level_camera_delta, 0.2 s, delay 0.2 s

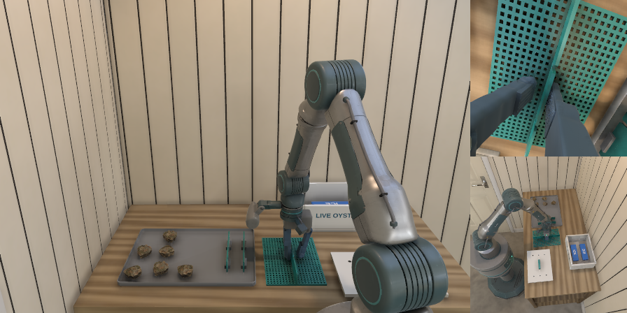R 160 732 1084, 0 100 0, -100 0 1, 20. Base. Camera 755, -1 35 94, 100 2 0

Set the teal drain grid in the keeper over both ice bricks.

R501499500500500500480
